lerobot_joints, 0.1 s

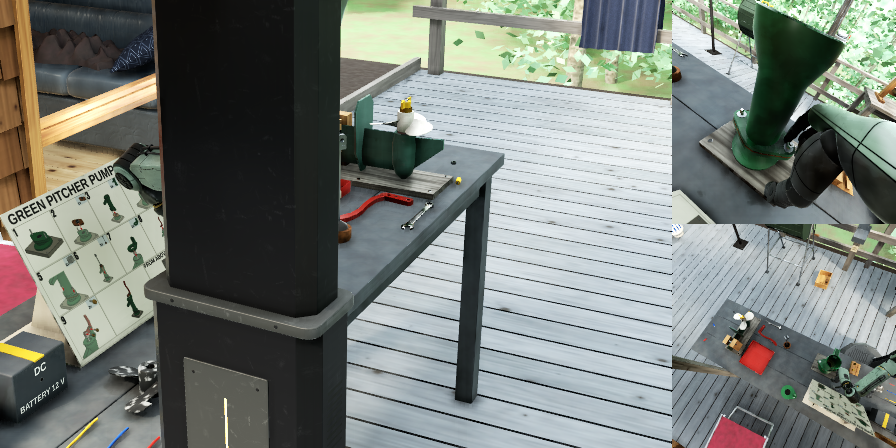R joints -66 26 50 -31 -100 150, 395 386 873, 24 5 -97, 21 -98 0, 48, tips 20 11 147, 21 105 149, 8 52 89, -13 48 80. Torso joints 843. Base. Camera -1212 -683 1761, 82 42 -38, 46 -89 1
{"j1.pos": -66.3, "j2.pos": 26.4, "j3.pos": 49.6, "j4.pos": -31.2, "j5.pos": -100.1, "j6.pos": 150.0, "grip.pos": 42, "thumb_x.pos": 19.7, "thumb_y.pos": 11.3, "thumb_z.pos": 147.4, "index_x.pos": 21.1, "index_y.pos": 104.9, "index_z.pos": 148.7, "middle_x.pos": 7.7, "middle_y.pos": 52.3, "middle_z.pos": 89.4, "ring_x.pos": -13.3, "ring_y.pos": 48.2, "ring_z.pos": 79.9, "t1.pos": 842.9, "forward.pos": 0.0, "left.pos": 0.0, "turn_left.pos": 0.0}

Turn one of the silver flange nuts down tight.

{"j1.pos": -67.2, "j2.pos": 26.0, "j3.pos": 50.2, "j4.pos": -30.6, "j5.pos": -100.9, "j6.pos": 150.9, "grip.pos": 30, "thumb_x.pos": 19.8, "thumb_y.pos": 11.9, "thumb_z.pos": 147.1, "index_x.pos": 19.1, "index_y.pos": 98.9, "index_z.pos": 147.7, "middle_x.pos": 7.5, "middle_y.pos": 52.5, "middle_z.pos": 89.0, "ring_x.pos": -13.3, "ring_y.pos": 48.2, "ring_z.pos": 80.0, "t1.pos": 842.9, "forward.pos": -0.2, "left.pos": 0.0, "turn_left.pos": 0.0}
